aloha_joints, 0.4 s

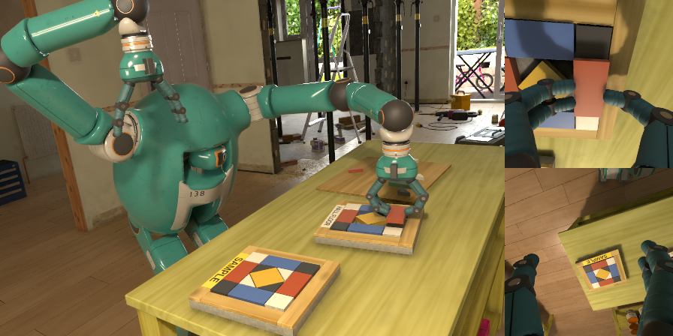R joints 27 135 40 107 141 -101 -42, 357 -257 326, 0 0 -100, 0 100 0, 126, tips 0 -75 146, 12 74 147, -12 74 147. L joints 119 48 -83 58 -82 86 60, 666 175 45, 0 0 -100, 91 41 0, 31, tips 0 25 130, 12 -23 131, -12 -23 131. Torso joints 330. Base. Camera 1192 -651 468, -76 59 -28, 64 76 -10
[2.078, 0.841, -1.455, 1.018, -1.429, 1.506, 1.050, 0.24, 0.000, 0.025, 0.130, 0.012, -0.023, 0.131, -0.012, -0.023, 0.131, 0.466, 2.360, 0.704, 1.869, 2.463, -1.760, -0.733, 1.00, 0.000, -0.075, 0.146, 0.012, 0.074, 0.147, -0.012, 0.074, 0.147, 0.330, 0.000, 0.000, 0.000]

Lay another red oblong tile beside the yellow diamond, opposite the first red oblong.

[2.079, 0.824, -1.455, 0.998, -1.432, 1.503, 1.046, 0.13, 0.000, 0.018, 0.127, 0.012, -0.017, 0.129, -0.012, -0.017, 0.128, 0.466, 2.359, 0.704, 1.870, 2.464, -1.760, -0.733, 1.00, 0.000, -0.075, 0.146, 0.012, 0.074, 0.147, -0.012, 0.074, 0.147, 0.330, 0.000, 0.000, 0.000]
